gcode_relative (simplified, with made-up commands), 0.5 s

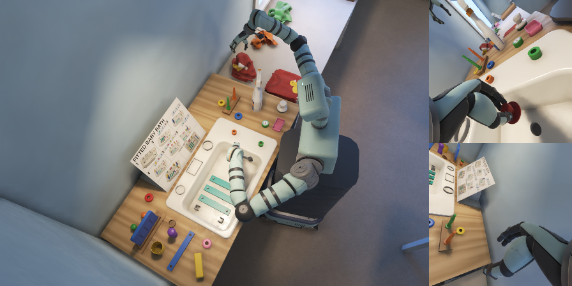R 497 -423 393, 0 0 -100, 91 42 0, 50, tips 12 8 105, 18 71 106, 3 71 105. L 412 72 119, 0 0 -100, -25 97 0, 13, tips 13 -25 104, 17 -52 105, 4 -49 105. Base. Camera 252 766 1597, 18 -44 -88, -97 -24 -8

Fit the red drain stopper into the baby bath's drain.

T2 G91 G1 X-2.7 Y18.6 Z-72.1 A0.0 B0.0 C0.0 S0.0
T2 M100 (thumb) -0.6 0.2 0.0
T2 M100 (index) 0.7 -0.4 0.4
T2 M100 (middle) 0.1 -1.3 0.8
